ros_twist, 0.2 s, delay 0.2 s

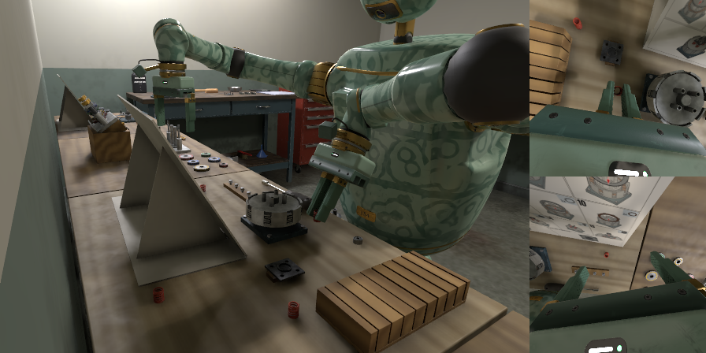R 501 -368 189, 1 0 -100, 36 -93 1, 110. L 380 80 88, 47 1 -88, 0 -100 -1, 15. Base. Camera 764 516 342, -50 -81 -31, -86 52 2

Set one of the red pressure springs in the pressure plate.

right_twist: {linear: {x: 0.000, y: 0.000, z: 0.000}, angular: {x: 0.00, y: 0.00, z: 0.00}}
right_gripper: {position: 0.110}
left_twist: {linear: {x: -0.010, y: -0.149, z: 0.046}, angular: {x: 0.00, y: 0.01, z: -0.97}}
left_gripper: {position: 0.000}
cmd_vel: {linear: {x: 0.000, y: 0.000}, angular: {z: 0.00}}
